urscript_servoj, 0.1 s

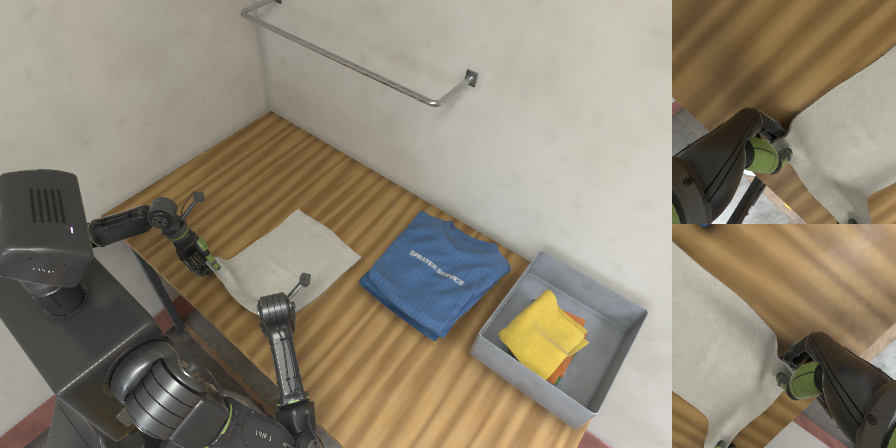R joints 20 32 -42 126 43 -92 146, 361 -52 853, 11 83 -55, 14 -56 -81, 0, tips 14 42 122, 21 57 124, 3 58 125, -13 54 122, -28 55 110. L joints 7 46 -22 126 55 -88 131, 357 164 851, 9 -82 -56, -13 -57 81, 0, tips 15 -43 123, 22 -57 125, 5 -56 125, -13 -52 121, -28 -53 109. Torso joints 437. Base. Camera 26 -589 1924, 48 43 -76, 67 -75 0
servoj([0.3468, 0.5648, -0.7273, 2.1937, 0.7452, -1.6058, 2.5514]) # right
rq_move(255) # right
set_thumb([0.014, 0.042, 0.122]) # right
set_index([0.021, 0.057, 0.124]) # right
set_middle([0.003, 0.058, 0.125]) # right
set_ring([-0.013, 0.054, 0.122]) # right
set_little([-0.028, 0.055, 0.110]) # right
servoj([0.1260, 0.7955, -0.3820, 2.2040, 0.9590, -1.5367, 2.2872]) # left
rq_move(255) # left
set_thumb([0.015, -0.043, 0.123]) # left
set_index([0.022, -0.057, 0.125]) # left
set_middle([0.005, -0.056, 0.125]) # left
set_ring([-0.013, -0.052, 0.121]) # left
set_little([-0.028, -0.053, 0.109]) # left
set_torso([0.437])
set_base([0.000, 0.000, 0.0000])

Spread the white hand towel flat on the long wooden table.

servoj([0.3125, 0.5712, -0.7398, 2.2030, 0.7272, -1.5945, 2.5581]) # right
set_thumb([0.017, 0.054, 0.117]) # right
set_index([0.021, 0.050, 0.122]) # right
set_middle([0.004, 0.053, 0.123]) # right
set_little([-0.027, 0.055, 0.110]) # right
servoj([0.0800, 0.8064, -0.3783, 2.2140, 0.9529, -1.5153, 2.2861]) # left
set_thumb([0.017, -0.056, 0.117]) # left
set_index([0.021, -0.046, 0.121]) # left
set_middle([0.005, -0.052, 0.123]) # left
